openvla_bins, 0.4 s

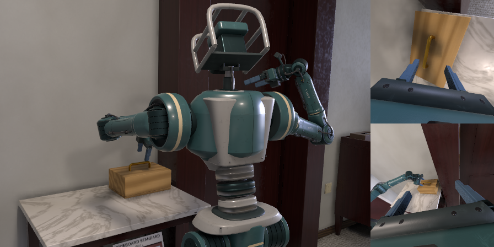R 295 -175 1551, -80 26 53, 55 -1 83, 110. L -200 144 1693, -21 84 50, 53 53 -67, 64. Base. Camera 582, 2 -99 -14

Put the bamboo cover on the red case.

128 128 128 128 128 128 255 151 109 79 128 128 127 255 128 128 128
